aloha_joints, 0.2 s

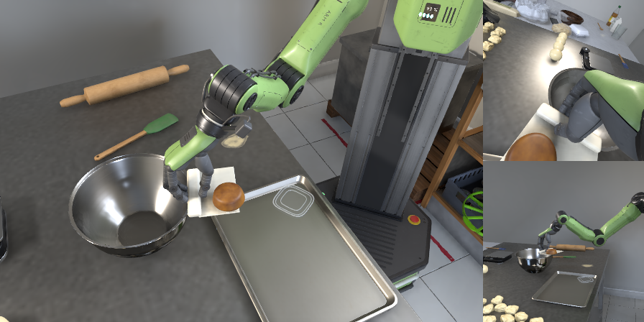R joints 40 22 85 -94 51, 644 -366 961, 16 16 -97, 56 -83 -4, 20, tips 12 28 124, 17 63 125, 4 62 125, -14 60 121. Torso joints 689. Camera 1104 -86 1583, -66 -26 -71, -36 93 0
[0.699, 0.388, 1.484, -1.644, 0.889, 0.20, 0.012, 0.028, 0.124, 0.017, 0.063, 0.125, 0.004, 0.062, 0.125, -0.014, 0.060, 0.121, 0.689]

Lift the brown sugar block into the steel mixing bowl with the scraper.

[0.780, 0.438, 1.321, -1.572, 0.907, 0.05, 0.019, 0.070, 0.103, 0.020, 0.036, 0.113, 0.005, 0.051, 0.120, -0.013, 0.056, 0.120, 0.689]
